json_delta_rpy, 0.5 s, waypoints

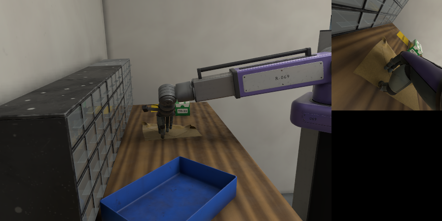R 336 -576 16, -2 -3 -100, -65 -76 4, 38, tips 16 22 122, 21 75 123, 4 75 123, -12 76 119, -27 77 107. Camera 1093 163 423, -70 -66 -28, -68 73 -3

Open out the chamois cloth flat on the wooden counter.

{"arm": {"position": {"x": 1.7, "y": 7.0, "z": 4.0}, "rotation": {"roll": 0.0, "pitch": 0.0, "yaw": 0.7}, "grip": 0.37, "thumb": {"thumb_x": -1.0, "thumb_y": 0.8, "thumb_z": 0.2}, "index": {"index_x": 0.0, "index_y": -4.0, "index_z": 0.0}, "middle": {"middle_x": 0.0, "middle_y": -1.5, "middle_z": 0.0}, "ring": {"ring_x": 0.0, "ring_y": -5.5, "ring_z": 0.0}, "little": {"little_x": 0.0, "little_y": -5.5, "little_z": 1.0}}}
